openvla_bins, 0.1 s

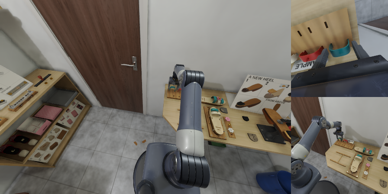R 268 -87 951, 0 61 79, -98 -14 11, 69. Base. Camera 760, 0 -61 -79

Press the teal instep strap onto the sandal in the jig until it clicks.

128 130 131 128 128 128 161 128 128 128
